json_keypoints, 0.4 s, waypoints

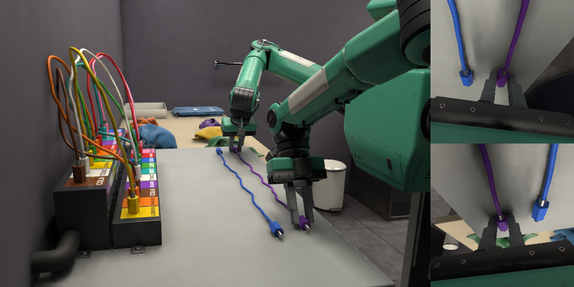R 445 -345 16, 0 -48 -88, 100 0 0, 19. L 439 236 18, -1 47 -88, -100 -1 0, 20. Base. Camera 727 880 335, -16 -96 -23, -99 17 0
{"right": {"points": [444.9, -288.1, 122.0, 425.2, -345.3, 16.5, 464.7, -345.2, 16.5]}, "left": {"points": [439.8, 179.1, 123.8, 419.2, 235.5, 18.0, 458.9, 235.9, 17.9]}, "base": [0.0, 0.0, 0.000]}

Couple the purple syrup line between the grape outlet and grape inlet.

{"right": {"points": [461.8, -326.9, 190.3, 450.9, -336.5, 70.7, 471.3, -338.6, 70.8]}, "left": {"points": [456.5, 228.5, 193.8, 445.3, 236.6, 74.2, 465.7, 239.1, 74.2]}}
